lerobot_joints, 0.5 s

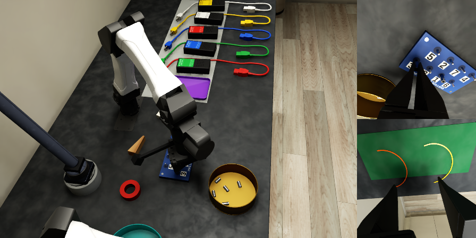R joints 1 24 76 80 90 -3, 395 -297 119, 0 1 -100, -6 100 1, 75. L joints 44 16 104 57 94 65, 275 51 39, 7 2 -100, -35 94 -1, 8. Camera 422 -390 788, -17 63 -75, 98 16 -9
{"right_j1.pos": 0.6, "right_j2.pos": 23.6, "right_j3.pos": 76.3, "right_j4.pos": 79.8, "right_j5.pos": 89.6, "right_j6.pos": -2.8, "right_grip.pos": 100, "left_j1.pos": 44.1, "left_j2.pos": 16.2, "left_j3.pos": 104.2, "left_j4.pos": 57.2, "left_j5.pos": 93.7, "left_j6.pos": 64.8, "left_grip.pos": 10}

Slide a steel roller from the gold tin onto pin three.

{"right_j1.pos": 0.6, "right_j2.pos": 23.6, "right_j3.pos": 76.3, "right_j4.pos": 79.8, "right_j5.pos": 89.6, "right_j6.pos": -2.8, "right_grip.pos": 100, "left_j1.pos": 44.3, "left_j2.pos": 17.0, "left_j3.pos": 105.3, "left_j4.pos": 55.4, "left_j5.pos": 93.9, "left_j6.pos": 64.7, "left_grip.pos": 0}
